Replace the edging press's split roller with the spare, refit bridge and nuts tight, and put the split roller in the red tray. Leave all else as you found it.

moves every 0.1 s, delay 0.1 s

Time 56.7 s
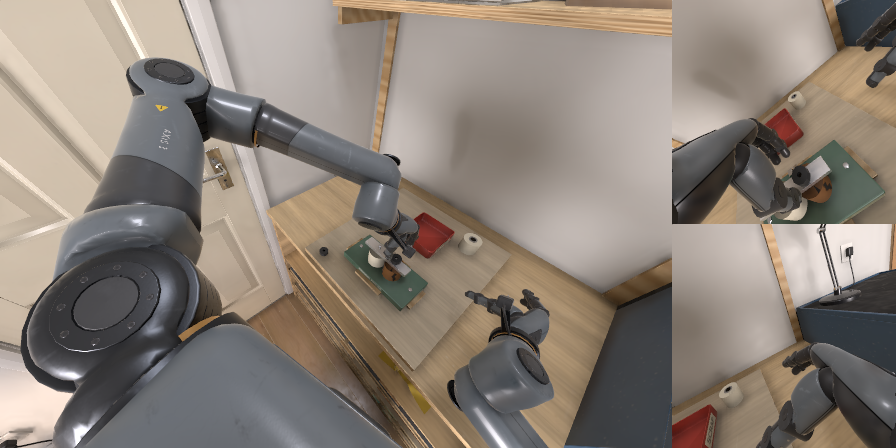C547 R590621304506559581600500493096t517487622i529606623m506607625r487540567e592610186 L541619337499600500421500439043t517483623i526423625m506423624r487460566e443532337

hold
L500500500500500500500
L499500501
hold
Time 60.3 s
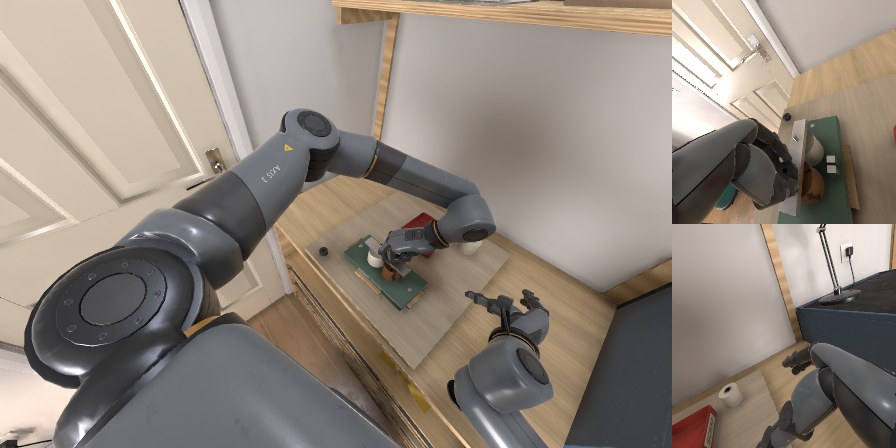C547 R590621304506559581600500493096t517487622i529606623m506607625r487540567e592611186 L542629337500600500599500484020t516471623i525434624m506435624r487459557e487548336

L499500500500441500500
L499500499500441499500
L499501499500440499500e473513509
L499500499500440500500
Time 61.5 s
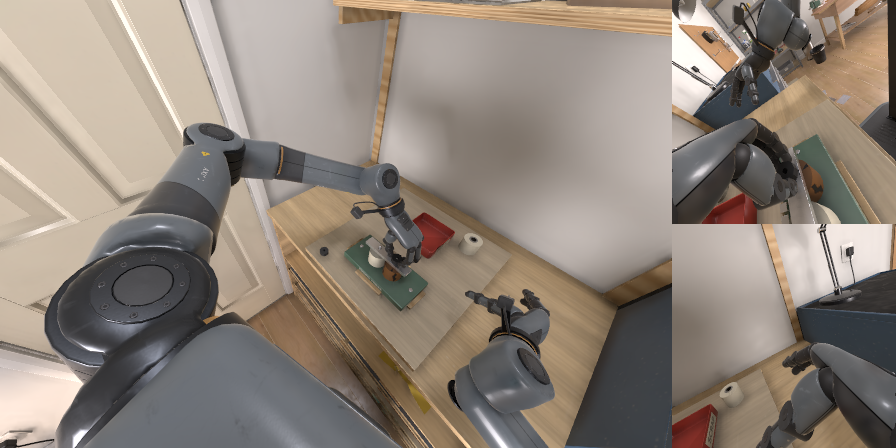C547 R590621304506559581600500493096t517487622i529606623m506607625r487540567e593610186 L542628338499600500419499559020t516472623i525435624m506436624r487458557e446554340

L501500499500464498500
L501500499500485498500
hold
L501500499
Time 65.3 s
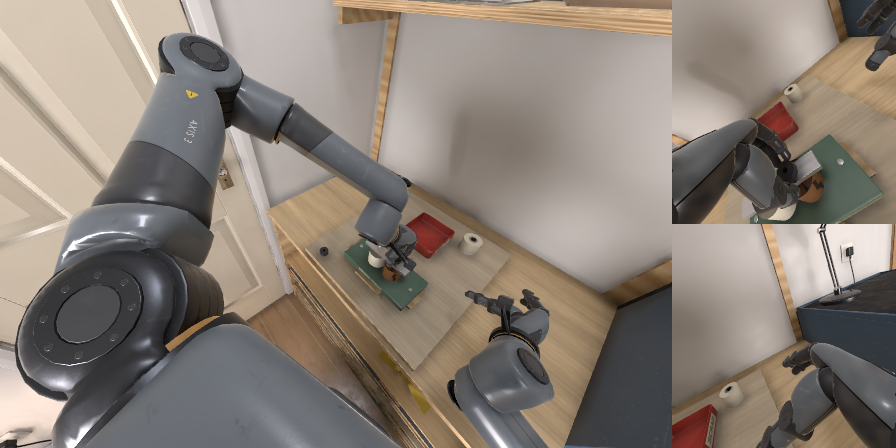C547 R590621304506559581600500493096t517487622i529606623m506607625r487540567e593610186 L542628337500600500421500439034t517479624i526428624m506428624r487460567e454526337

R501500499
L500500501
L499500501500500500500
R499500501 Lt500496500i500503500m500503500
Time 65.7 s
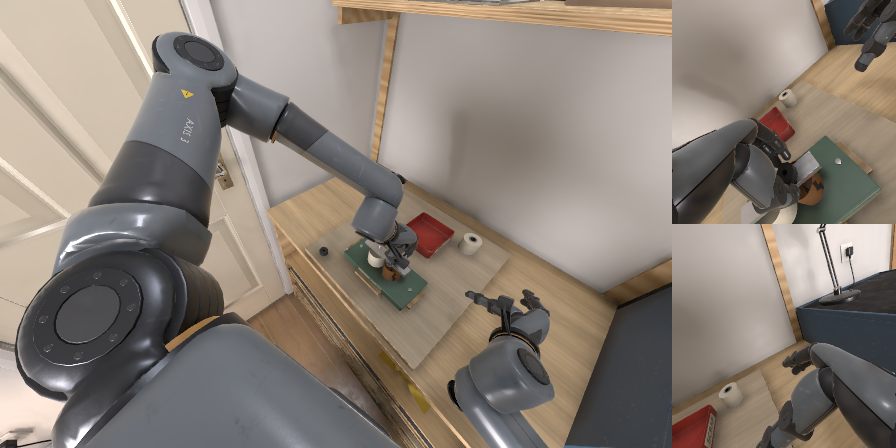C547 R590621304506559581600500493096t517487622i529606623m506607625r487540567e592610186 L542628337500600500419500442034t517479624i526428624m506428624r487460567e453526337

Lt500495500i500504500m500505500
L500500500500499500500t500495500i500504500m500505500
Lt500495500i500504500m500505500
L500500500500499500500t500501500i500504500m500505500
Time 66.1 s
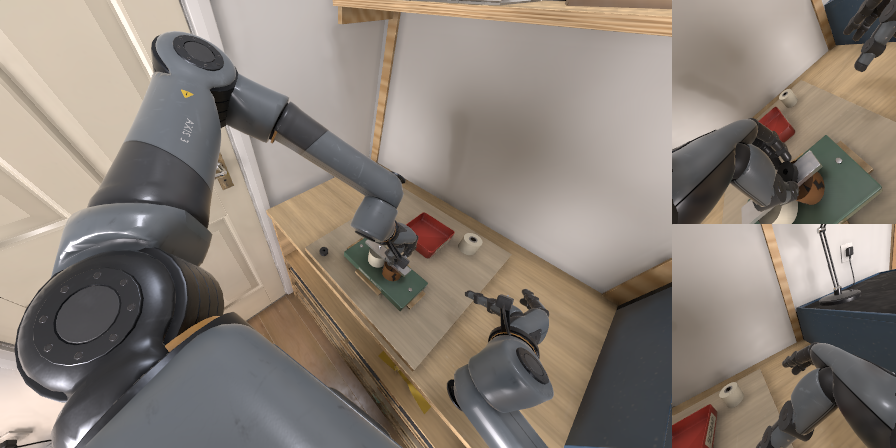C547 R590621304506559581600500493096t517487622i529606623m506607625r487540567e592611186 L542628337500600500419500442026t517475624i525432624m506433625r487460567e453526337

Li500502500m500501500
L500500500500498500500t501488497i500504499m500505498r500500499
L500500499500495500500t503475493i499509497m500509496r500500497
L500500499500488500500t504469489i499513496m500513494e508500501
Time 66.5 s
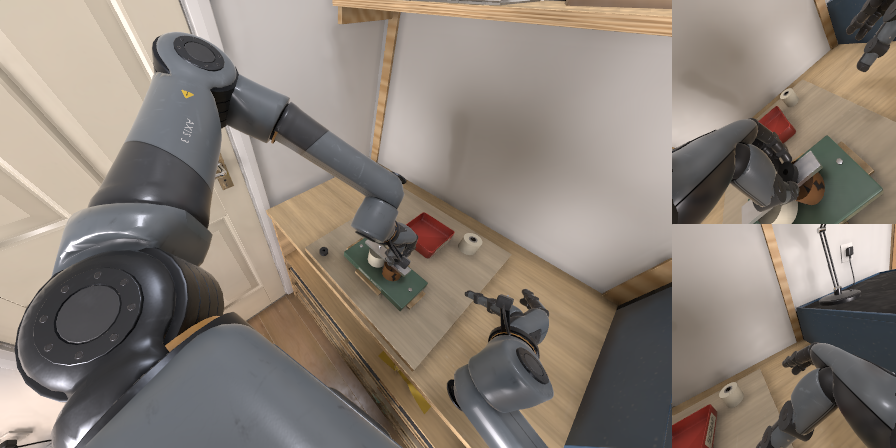C547 R590621304506559581600500493096t517487622i529606623m506607625r487540567e592611186 L542628337500600500420500440023t516474624i525434625m506435625r487460566e453526337

L500500500500468501500i499513496r500500497
L501500500500449501500t504471489i499515495m500514494r500500497
L501500501501442500500r500500497e545512502
L501500501501441500500r500500497
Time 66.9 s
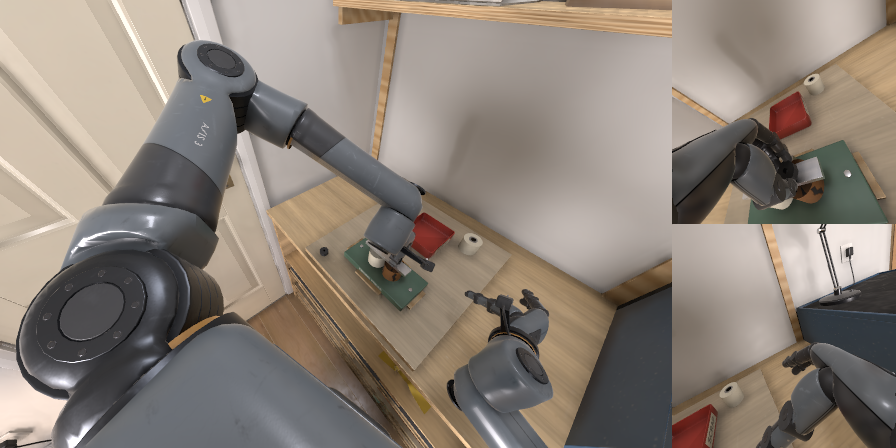C547 R590621304506559581600500493096t517487622i529606623m506607625r487540567e592611186 L542629337500600499454499411020t516471623i525434624m506436624r487460562e461529338

L501500501501440501500
L501500501500440501500r500499497
L500500501500440501500
L500500501501440501500
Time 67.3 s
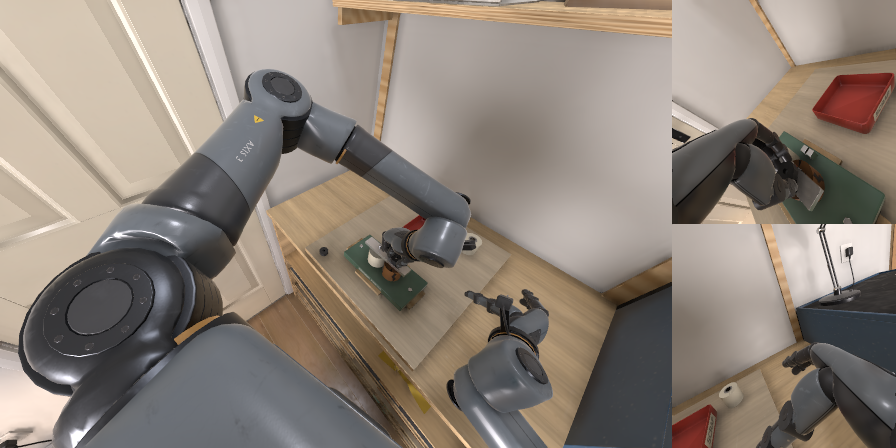C547 R590621304506559581600500493096t517487622i529606623m506607625r487540567e592611186 L542629337501600500540499408020t516472623i525434624m506436624r487459559e479537338

L500500501501440501500r500499499
L500501500500440500500e515516495
L500501500500441500500
L500500500500441500500
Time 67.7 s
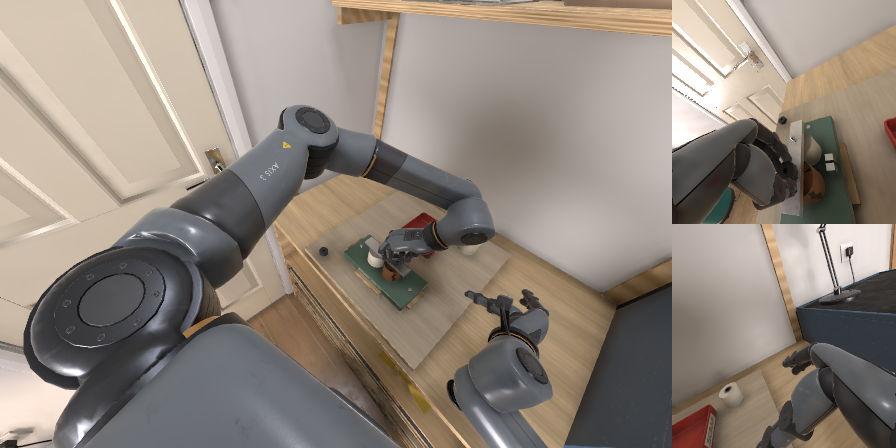C547 R590621304506559581600500493096t517487622i529606623m506607625r487540567e592611186 L542628337500600500597500475020t516471623i525434624m506436624r487458557e488546336

L499500500500440500500
L499501500500440500500e483516506
L499500499500441500500
L499500499500441500500
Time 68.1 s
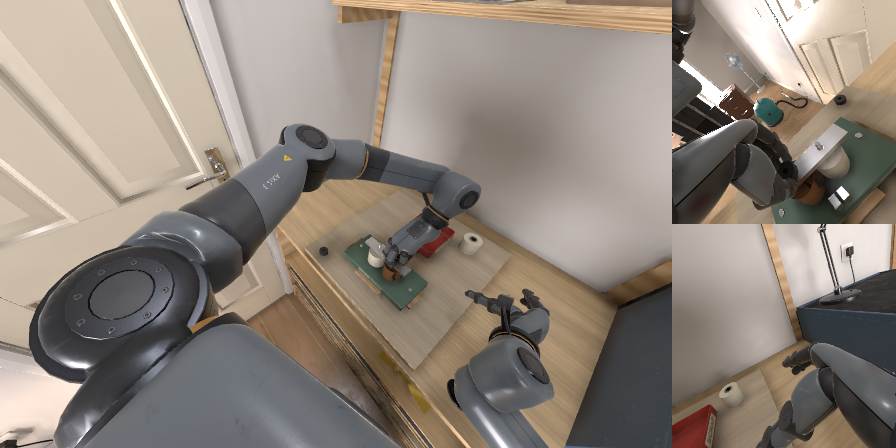C547 R590621304506559581600500493096t517487622i529606623m506607625r487540567e592611186 L542628337500600500580500560020t516471623i525434624m506436624r487458557e485554337

L499501499500440500500
L499501499500440499500
R500499498 L499500498500441499500
L500500498500440500500
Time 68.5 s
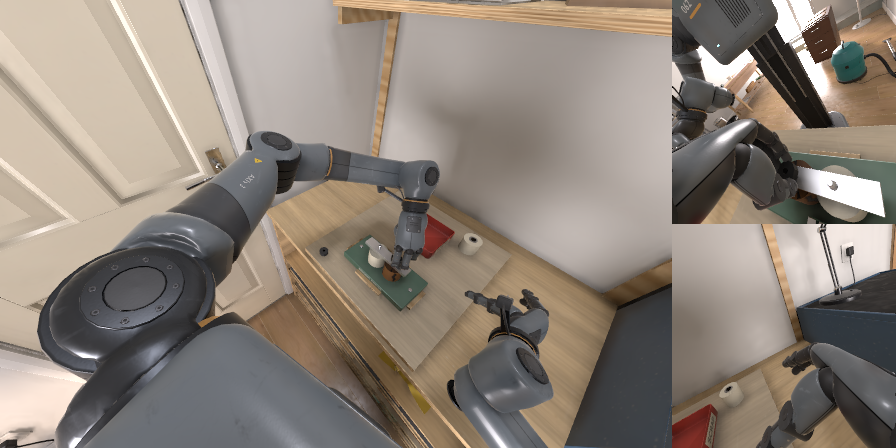C547 R590621304506559581600500493096t517487622i529606623m506607625r487540567e592611186 L542628338500600500504500600020t516471623i525434624m506436624r487458557e468558340

L500501498500440500500
L500501498501441500500
L500500498501444499500
R501500500 L500500499501448499500
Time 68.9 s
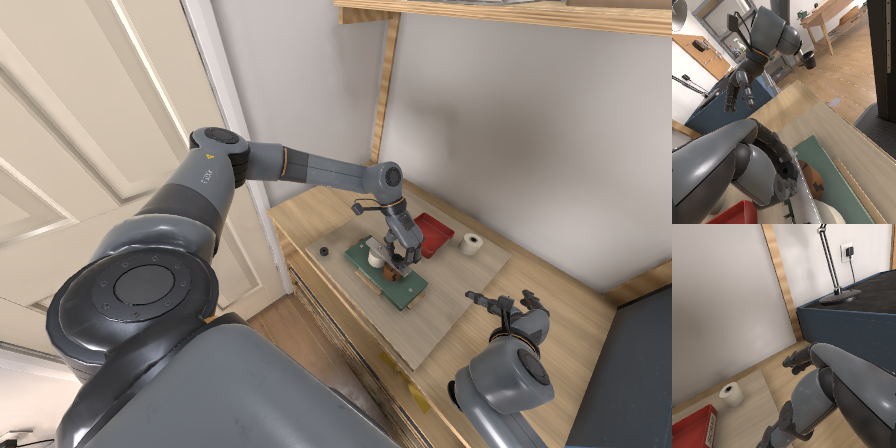C547 R590621304506559581600500493096t517487622i529606623m506607625r487540567e593610186 L542628338499600500425499566020t516472623i525435624m506436624r487458557e446555340

L501500499500466499500
L501500499500486498500
L501500499500497499500
L501500499
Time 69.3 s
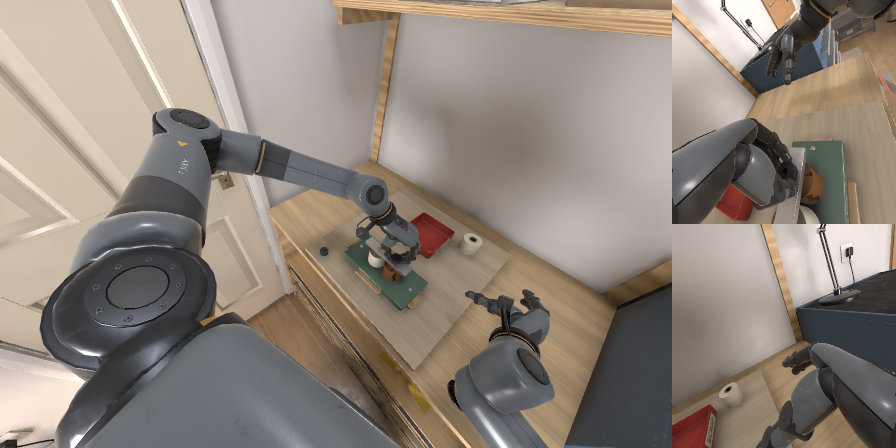C547 R590621304506559581600500493096t517487622i529606623m506607625r487540567e592610186 L542628338500600499402500520020t516472623i525435624m506436624r487458557e438548338

Lt505475491i499512496m500511495r500499499
Lt502489498i500505499m500505499
L501500499501501500500t500501500i500499500m500499500r500501500
R500500500 L500500499i500499500r500501501
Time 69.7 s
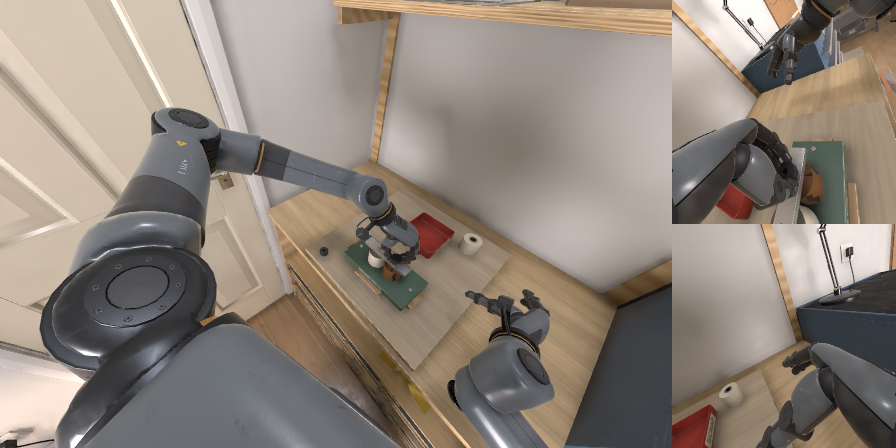C547 R590621304506559581600500493096t517487622i529606623m506607625r487540567e592610186 L542628338500600499402500519020t516472623i525434624m506436624r486457556e438548338

L500501499501502500500t500501500i500498500m500498500
L500500500500505500500t500501500i500498500m500498500
L500500500500509500500t500504500i500496500m500495500
L500500500500525500500t501505499i500496500m500494500r500501504
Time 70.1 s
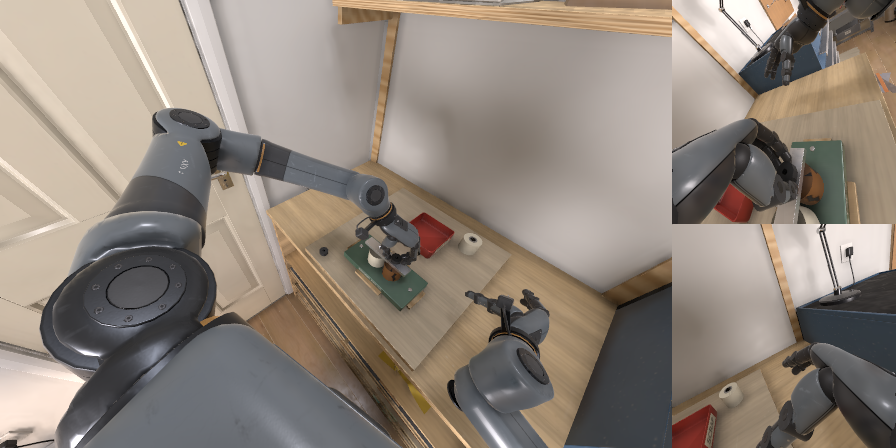C547 R590621304506559581600500493096t517487622i529606623m506607625r487540567e592611186 L542628338500600500403500523026t516475624i525432624m506434624r487458557e439548338

L500501500500544500500t501503500m500496500r500501505
L500501500499555499500r500501505
L501500500499559499500r500501505
L502499500500560500500t500499500r500501504
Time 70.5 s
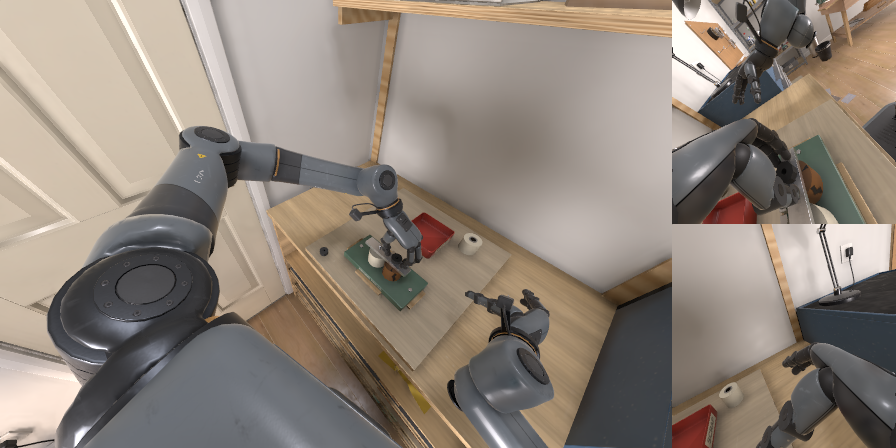C547 R590621304506559581600500493096t517487622i529606623m506607625r487540567e592611186 L542628338500600500430500572034t516479624i526428624m506429624r487459562e447557340

L502499500500560500500r500500503
L500500499500560500500
L500500500501560500500
L500499501501560500500
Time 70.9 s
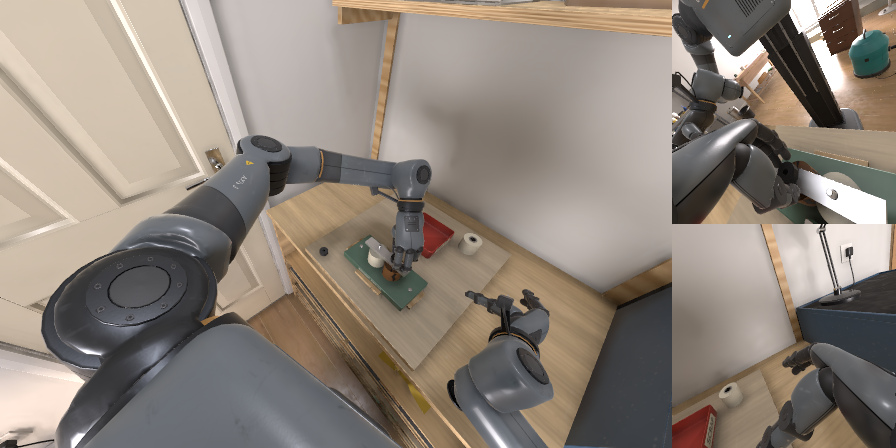C547 R590621304506559581600500493096t517487622i529606623m506607625r487540567e592611186 L542629337501600499513501599033t517478624i526428624m506429624r487460566e469560340

L500500501501559501500
L500500500501559501500
L500499500501560500500
L500499501501560500500
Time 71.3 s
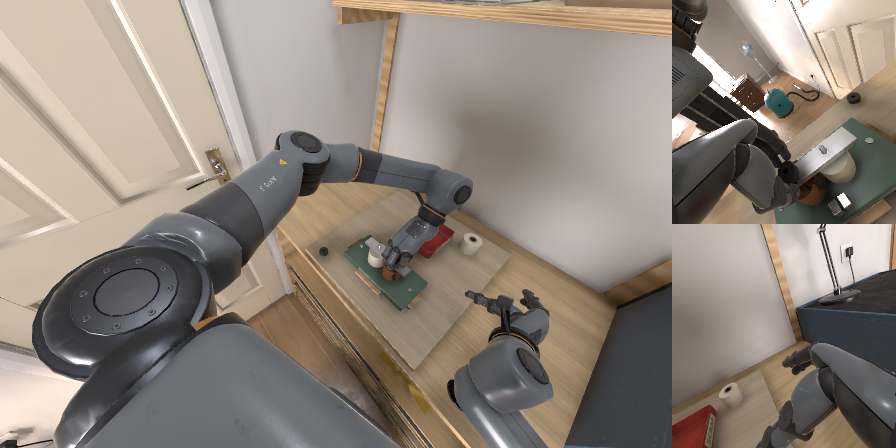C547 R590621304506559581600500493096t517487622i529606623m506607625r487540567e592611186 L542629337501600498585500552033t517478624i526428624m506429624r487460566e485556337

L499500502502560500500e508474497
L499500501501560500500
L499499500500559500500
L500499500500559500500
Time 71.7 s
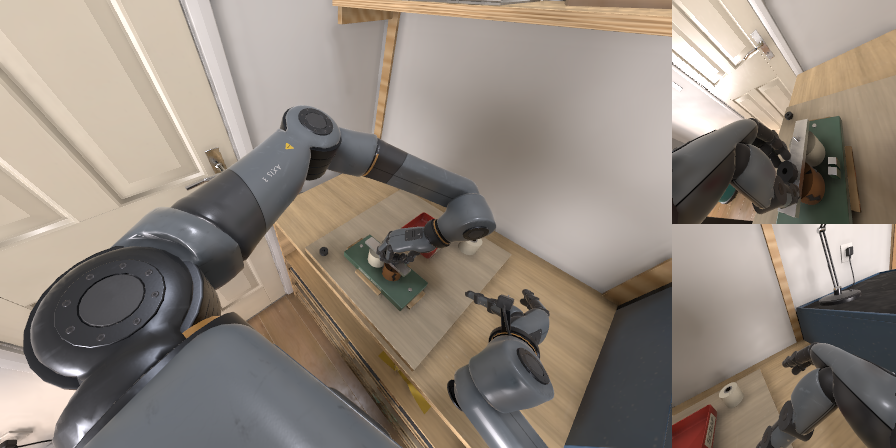C547 R590621304506559581600500493096t517487622i529606623m506607625r487540567e592611186 L542629337500600500594500465033t517478624i526428624m506429624r487460566e488545336

L499499500500559500500
L499499500499559500500
L499499500499559500500
L500499500499559499500
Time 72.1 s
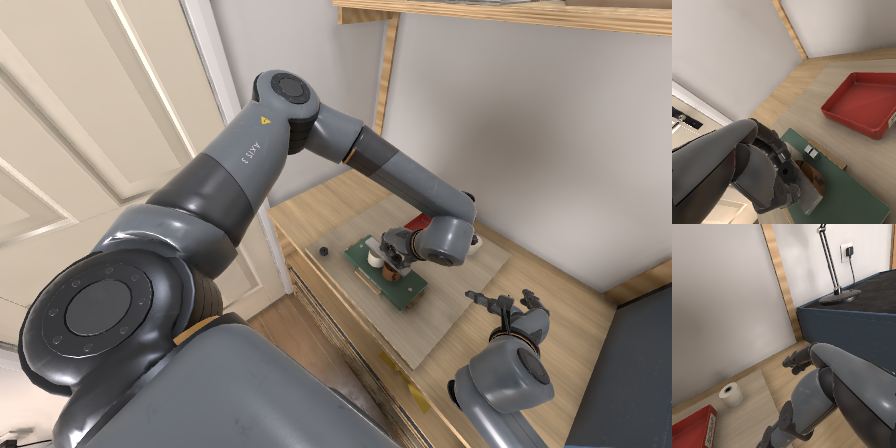C547 R590621304506559581600500493096t517487622i529606623m506607625r487540567e592610186 L542628337500600500531500405033t517478624i526428624m506429624r487460566e479534337

L500499500499559499500
L499500500499559500500
L499500500499558500500
L499499500500541499500
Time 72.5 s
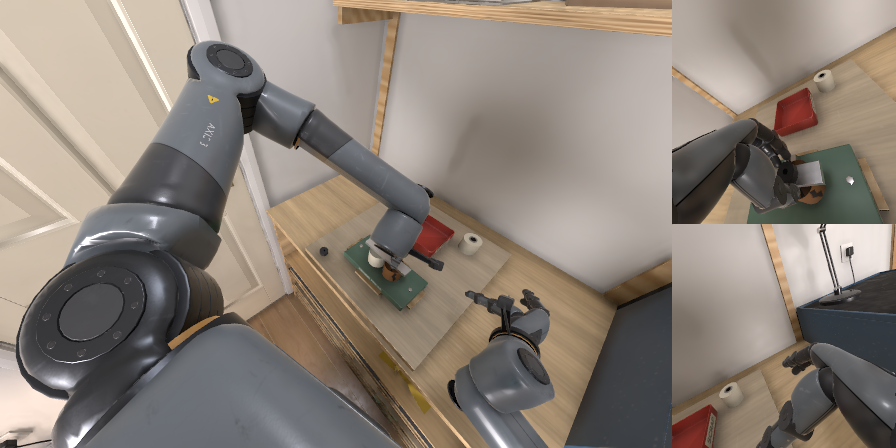C547 R590621304506559581600500493096t517487622i529606623m506607625r487540567e592610186 L542628337499600500445499417033t517478624i526428624m506429624r487460566e460528338

L501499501500517498500
hold
hold
hold
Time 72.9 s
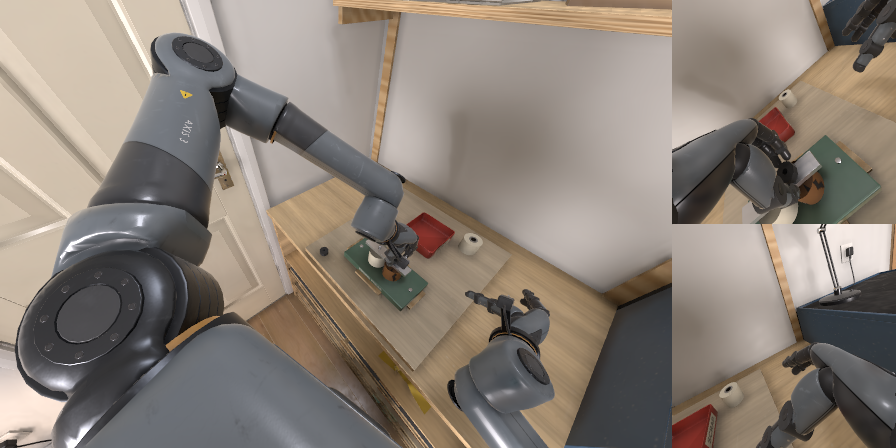C547 R590621304506559581600500493096t517487622i529606623m506607625r487540567e592610186 L542628337500600500418500443033t517478624i526428624m506429624r487460566e452526337

hold
L499500501t500496500i500503500m500503500
Lt500495500i500504500m500504500
R500500500 L500500500500499500500t500495500i500504500m500504500
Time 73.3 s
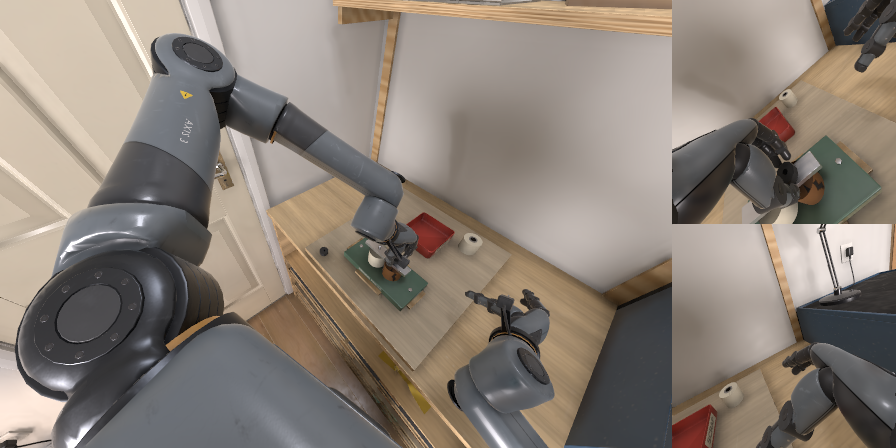C547 R590621304506559581600500493096t517487622i529606623m506607625r487540567e592611186 L542628337500600500419500442032t517478624i526429624m506429624r487460566e452526337

Lt500496500i500504500m500505500
L500500499500499500500t500501500i500504500m500504500
Li500501500m500505500
L500500500500496500500t501493498i500502499m500502499
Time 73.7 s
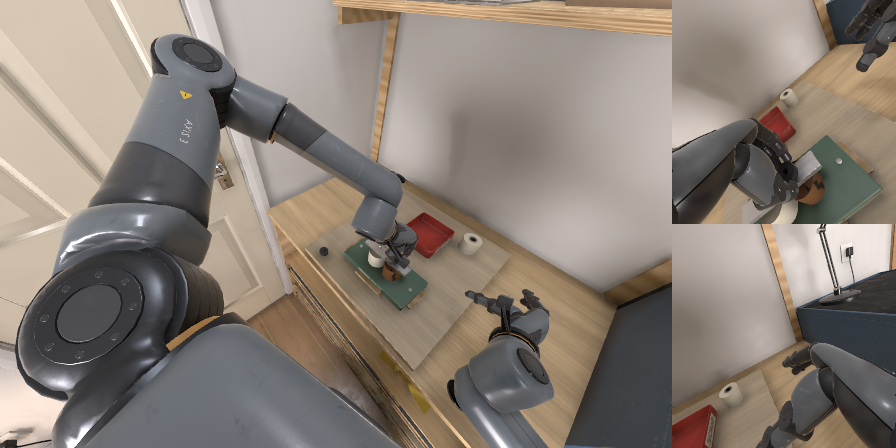C547 R590621304506559581600500493096t517487622i529606623m506607625r487540567e592611186 L542628337500600500419500441024t516474624i525433625m506434625r487460566e452526337

L500500500500488501500t502481495i499507498m500507497r500500498
L500500499500469501500t503471490i499512496m500511494r500500497e520504503
L500500500500451500500t503471490i499514496m500513494
L501500501501442500500m500514494r500500497
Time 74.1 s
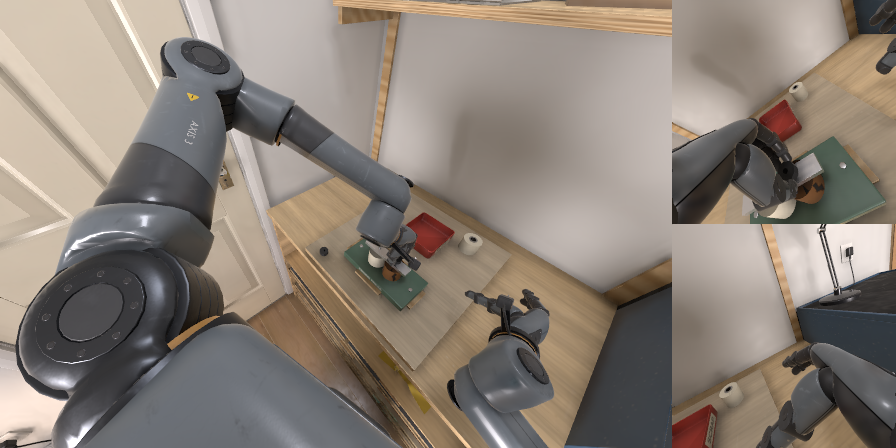C547 R590621304506559581600500493096t517487622i529606623m506607625r487540567e592611186 L542628337500600499435499424021t516472623i525434624m506435624r487460565e457527338

L501500501501440501500r500500497e548515500
L500500501501440501500t505472490m500513495
L500500501501440501500r500500497
L500500501501440501500
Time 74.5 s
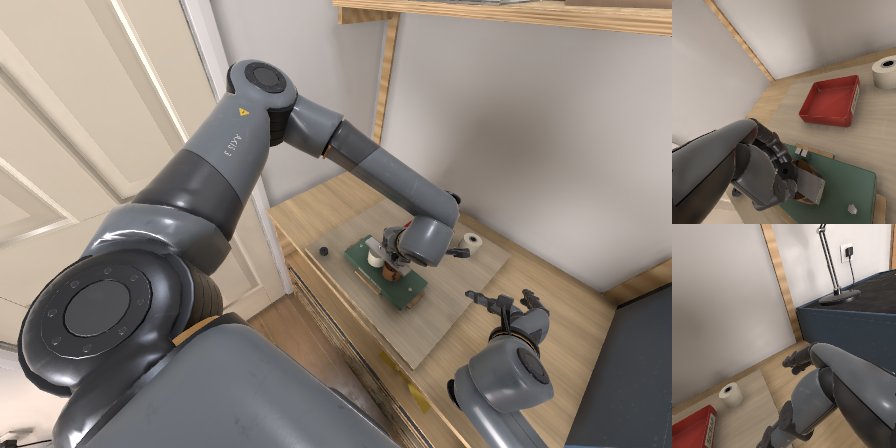C547 R590621304506559581600500493096t517487622i529606623m506607625r487540567e592611186 L542628337501600499517499401020t515472623i525435624m506436624r487460561e475534338

L500501501500440501500
L500501501500440500500r500499498e521522495
L500501500500441500500e516515495
L500501500500441501500
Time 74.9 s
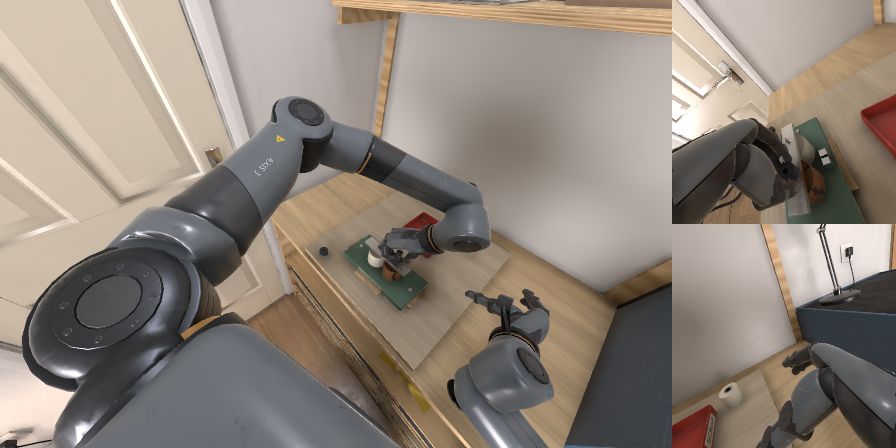C547 R590621304506559581600500493096t517487622i529606623m506607625r487540567e592611186 L542628337500600500588499452020t516472623i525435624m506436624r487459559e486544336

L500501500500440501500r500499499
L499500500500440500500
L499501500500441500500
L499501500500441500500
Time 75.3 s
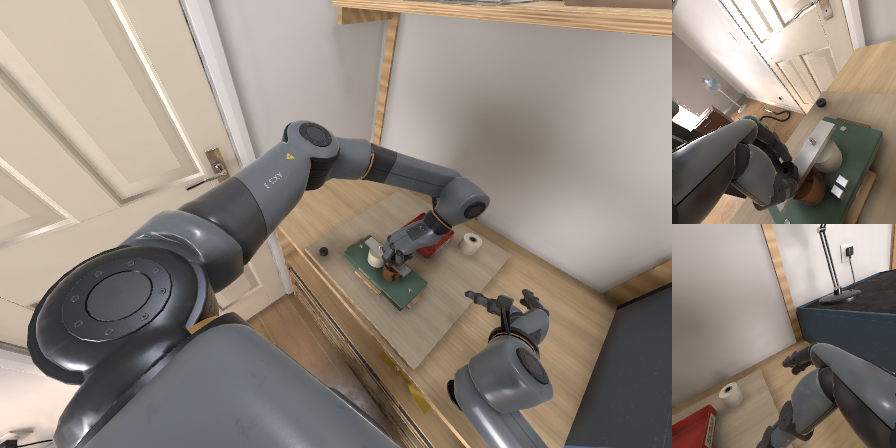C547 R590621304506559581600500493096t517487622i529606623m506607625r487540567e592611186 L542628337500600500592500538020t516472623i525434624m506436624r487458557e487553336

L499501500501440500500e465510509
L499501499500440500500
L499501499500440499500
L499501499500440499500
